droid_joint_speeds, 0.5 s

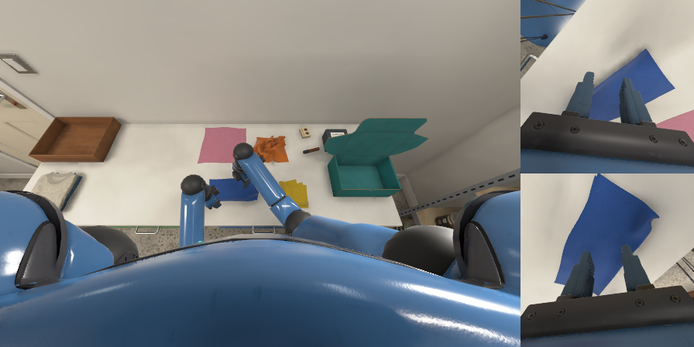R joints -37 18 86 7 -104 -90, 435 83 90, -8 9 -99, -78 -62 0, 40. L joints 2 -17 126 5 -104 -52, 338 204 90, 7 -8 -99, 78 62 1, 38. Torso joints 761. Base. Head 0 63. Camera 94 0 846, 45 0 -89, 0 -100 0

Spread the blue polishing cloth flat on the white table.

[0.01, 0.26, -0.45, 0.09, 0.08, -0.58, 0.57, -0.19, -0.02, -0.04, -0.03, 0.21, 0.75, 0.57, 0.000, 0.000, 0.000, 0.000, 0.00, 0.00]
